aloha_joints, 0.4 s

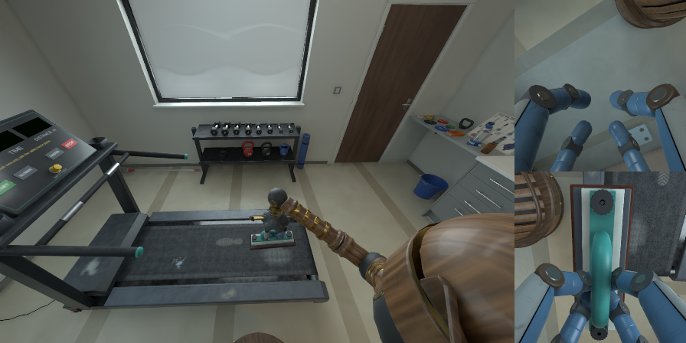R joints 70 38 -95 116 40 -107 98, 543 -246 1001, 0 0 -100, 52 -85 0, 4, tips 0 -14 175, 11 0 176, 0 9 175, -8 -2 175. L joints 37 75 99 140 -74 -96 -88, -7 593 1175, 0 0 -100, 0 -100 0, 40, tips 0 30 179, 30 0 179, 0 -29 179, -30 0 179. Torso joints 569. Base. Head -17 40. Camera 117 -26 1823, 73 -23 -65, -30 -95 0
[0.653, 1.315, 1.722, 2.438, -1.294, -1.675, -1.529, 0.20, 0.000, 0.030, 0.179, 0.030, 0.000, 0.179, 0.000, -0.029, 0.179, -0.030, 0.000, 0.179, 1.226, 0.662, -1.652, 2.021, 0.698, -1.869, 1.717, 0.02, 0.000, -0.014, 0.175, 0.011, 0.000, 0.176, 0.000, 0.009, 0.175, -0.008, -0.002, 0.175, 0.569, 0.000, 0.000, 0.000, -0.302, 0.699]

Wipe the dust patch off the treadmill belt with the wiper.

[0.655, 1.314, 1.722, 2.436, -1.293, -1.674, -1.530, 0.20, 0.000, 0.030, 0.179, 0.030, 0.000, 0.179, 0.000, -0.030, 0.179, -0.030, 0.000, 0.179, 1.227, 0.663, -1.651, 2.028, 0.698, -1.873, 1.720, 0.00, 0.000, 0.001, 0.166, -0.013, -0.002, 0.161, 0.000, -0.013, 0.159, 0.014, 0.000, 0.159, 0.569, 0.032, -0.040, 0.211, -0.302, 0.700]
